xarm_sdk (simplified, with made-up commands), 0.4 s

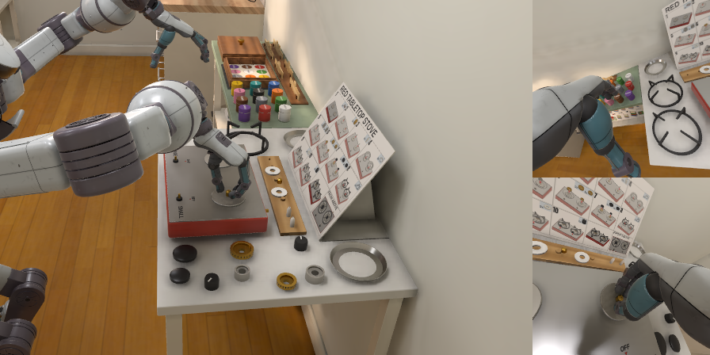R 740 -80 90, -1 -1 -100, 86 -50 -1, 18, tips 21 39 153, 34 77 155, 9 77 154. L 643 415 243, 1 0 -100, -94 -34 -1, 119, tips 22 29 142, 30 -145 144, 6 -145 145. Base. Camera 576 -1195 843, 19 82 -53, 98 -18 8
right.set_servo_cartesian([739.9, -80.4, 90.1, -179.7, 0.7, 59.7])
right.set_gripper_position(130)
right.move_thumb(20.7, 38.7, 152.9)
right.move_index(33.9, 77.2, 154.6)
right.move_middle(8.7, 77.4, 154.1)
left.set_servo_cartesian([642.5, 415.2, 243.5, -179.5, -0.1, -70.3])
left.set_gripper_position(850)
left.move_thumb(21.6, 28.6, 142.3)
left.move_index(29.8, -144.6, 144.4)
left.move_middle(5.8, -145.5, 145.0)
base.move(0.0, 0.0, 0.0)

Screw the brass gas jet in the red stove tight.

right.set_servo_cartesian([739.2, -82.7, 89.4, -179.9, -0.3, 105.6])
right.set_gripper_position(90)
right.move_thumb(21.7, 42.2, 152.9)
right.move_index(33.9, 73.2, 154.6)
right.move_middle(8.7, 74.4, 154.1)
left.set_servo_cartesian([642.8, 414.9, 243.7, -179.5, 0.0, -70.3])
left.move_thumb(21.5, 29.6, 142.3)
left.move_index(29.8, -144.7, 143.8)
left.move_middle(5.8, -145.9, 144.9)
base.move(0.0, 0.1, 0.0)
